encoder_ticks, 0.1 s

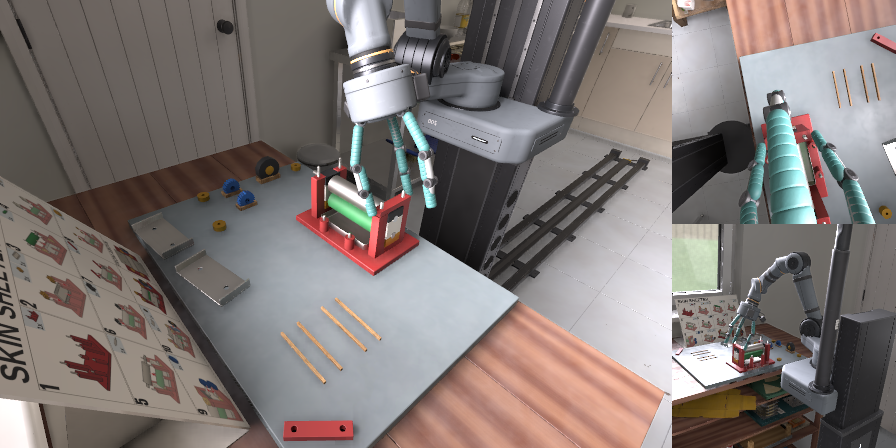R joints 19 -38 16 117 20 53 -142, 495 170 144, -2 42 -91, 85 49 20, 93. Torso joints 744. Base. Camera 914 474 467, -54 -60 -60, -76 65 3
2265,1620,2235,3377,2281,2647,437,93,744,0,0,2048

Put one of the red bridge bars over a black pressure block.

2265,1619,2238,3375,2280,2649,430,108,743,0,0,2048
